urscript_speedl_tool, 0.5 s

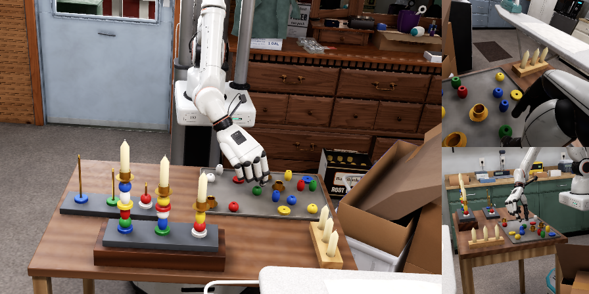R 176 805 1406, 28 94 19, 59 -1 -81, 22, tips 22 36 176, 22 98 178, 9 62 105, -14 57 94, -30 56 84. Camera 874, 4 45 89, 100 -8 0

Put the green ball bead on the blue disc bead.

speedl(in_tool([-0.011, 0.009, 0.072, 0.00, 0.02, -0.02]), a=5)
rq_move(213)
set_thumb([0.000, 0.000, 0.000])
set_index([0.000, 0.000, 0.000])
set_middle([0.000, 0.000, 0.000])
set_ring([0.000, 0.000, 0.000])
set_little([0.000, 0.000, 0.000])
